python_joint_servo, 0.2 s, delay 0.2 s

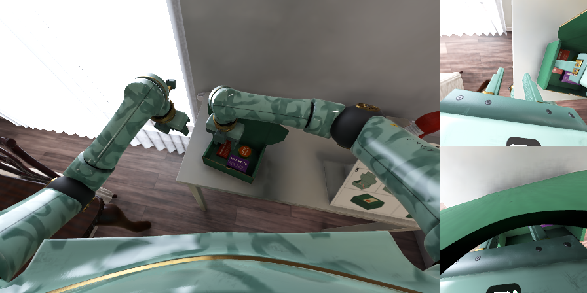R joints 71 14 -86 88 95 -105 133, 461 -25 64, 2 -1 -100, -44 -90 0, 54. L joints 40 21 -38 111 82 -134 70, 486 130 121, 24 -10 -97, -44 -90 -2, 41. Torso joints 295. Base. Camera 150 -1 584, 50 -1 -87, -2 -100 0
right.servo_j([1.247, 0.248, -1.496, 1.540, 1.663, -1.838, 2.324])
right.gripper.move(0.054)
left.servo_j([0.698, 0.366, -0.655, 1.931, 1.436, -2.333, 1.215])
left.gripper.move(0.041)
torso.move(0.295)
base.move(0.000, 0.000, 0.000)

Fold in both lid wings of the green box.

right.servo_j([1.348, 0.260, -1.500, 1.642, 1.806, -1.924, 2.446])
